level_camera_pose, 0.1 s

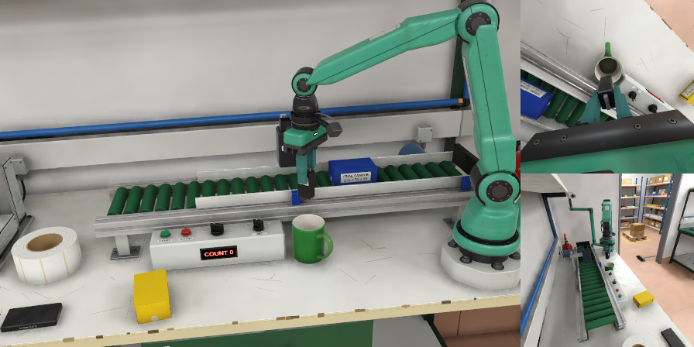R 83 483 1034, 0 100 0, -60 0 -80, 23. Camera 697, -2 42 91, 100 5 0
R521621508500600500440500420023

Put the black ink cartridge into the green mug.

R521629507500600500436500423013
